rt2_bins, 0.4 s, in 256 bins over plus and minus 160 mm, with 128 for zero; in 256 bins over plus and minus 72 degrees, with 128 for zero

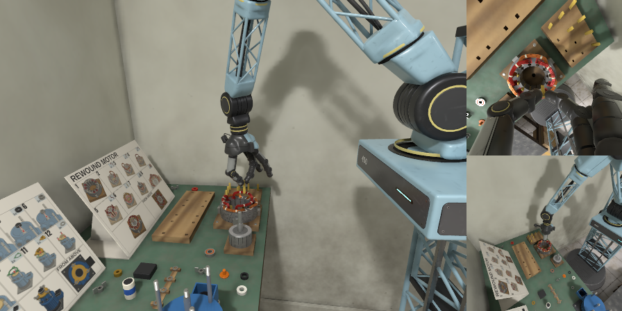R 502 -278 913, -6 -7 -100, -75 -66 9, 2, tips 0 -15 175, 30 102 174, 0 10 177, -30 98 175. Base. Camera 438 639 1292, 10 -95 -30, -99 -10 -4

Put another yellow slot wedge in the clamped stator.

0 119 153 110 128 128 149 255 128 128 128 128 128 128 128 128 128 128 125 130 128 128 128
